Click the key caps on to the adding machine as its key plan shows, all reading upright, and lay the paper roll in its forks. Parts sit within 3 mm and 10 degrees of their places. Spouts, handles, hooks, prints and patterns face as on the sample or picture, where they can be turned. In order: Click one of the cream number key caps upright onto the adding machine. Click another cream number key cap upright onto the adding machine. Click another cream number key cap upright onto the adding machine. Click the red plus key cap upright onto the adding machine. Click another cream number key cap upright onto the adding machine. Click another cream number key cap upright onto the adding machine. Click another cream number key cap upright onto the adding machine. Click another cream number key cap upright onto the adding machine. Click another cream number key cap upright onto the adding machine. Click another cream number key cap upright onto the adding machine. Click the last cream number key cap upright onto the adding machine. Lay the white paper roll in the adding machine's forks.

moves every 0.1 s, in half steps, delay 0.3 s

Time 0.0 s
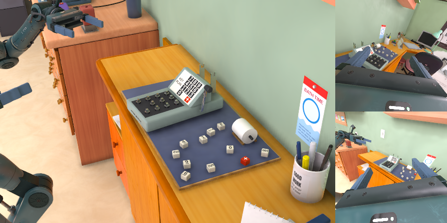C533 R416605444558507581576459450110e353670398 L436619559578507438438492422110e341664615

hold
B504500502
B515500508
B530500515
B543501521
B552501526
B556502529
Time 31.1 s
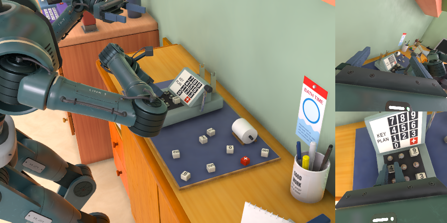C533 R487671546558576530546500411018e483636461 L471619586587507452452492412110e367664626

R500498500
hold
R500496500
R500482500
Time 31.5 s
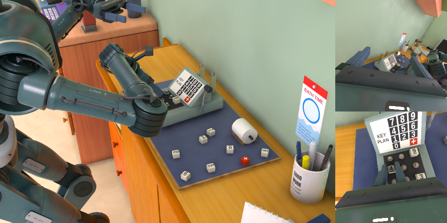C533 R487671546559575530546500411022e483636461 L471619586587507452452492412110e367664626

R500468498
R509472488
R522482474500498500508
R536492456500496500500
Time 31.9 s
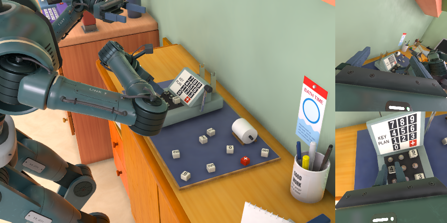C533 R487668546559575530546500411022e483635461 L471619586587507452452492412110e367664626

R547494442500496500500
R555498432500496502500
R560500427500494500500e479476404
R563502425500494500500
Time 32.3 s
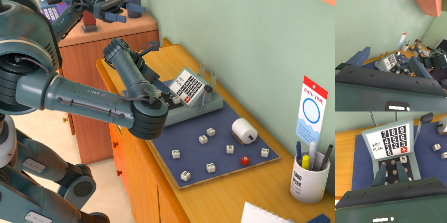C533 R492664540558575531547500412030e483633453 L471619586587507452452492412110e367664626

R561504425500496500500
R563508423500496500500
R563510423500494500500
R561512425
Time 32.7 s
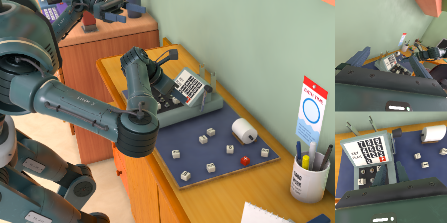C533 R506664523557575533551500414030e479628432 L471619586587507452452492412110e367664626

R561514425500496500500e462482445
R563516423500494500500e465476452
R563518423
R563520423500496500500
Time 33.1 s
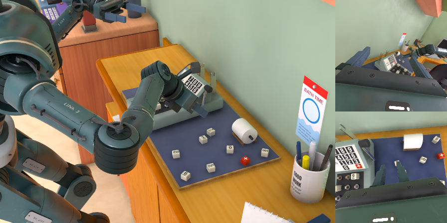C533 R520666506556575535554500416030e470625416 L471619586587507452452492412110e367664626

R561524425500494500500
R557522430500494498500
R552522437500496500500
R542522447500496500500
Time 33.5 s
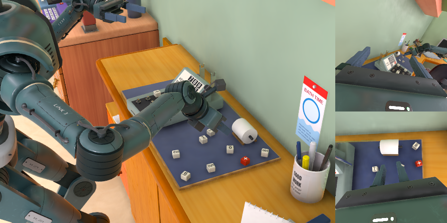C533 R534671489554575537557500418030e463621407 L471619586587507452452492412110e367664626

R531518459500496500500
R520514473500496500500
R511512488
R505512497
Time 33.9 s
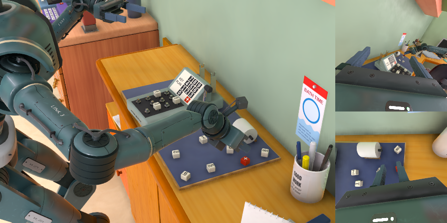C533 R545675476553575540560500420030e461621405 L471619586587507452452492412110e367664626

R500508498
R500504500
hold
hold
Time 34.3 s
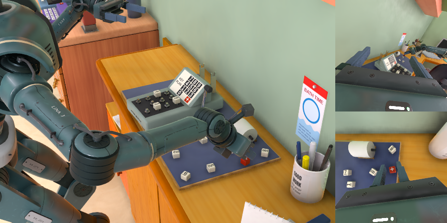C533 R547678473553575540561500421030e461622405 L471619586587507452452492412110e367664626

hold
R500512500
R500522500
R500524500
R500518500
